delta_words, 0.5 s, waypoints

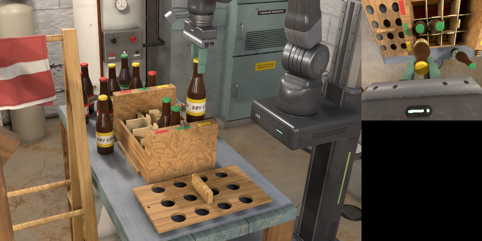R 62 414 1184, 0 100 0, -42 0 91, 29. Base. Camera 741, 1 44 90, 100 -3 0

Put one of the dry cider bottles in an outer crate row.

R left 1 down 95 tipaway 0 close 10 B500500500
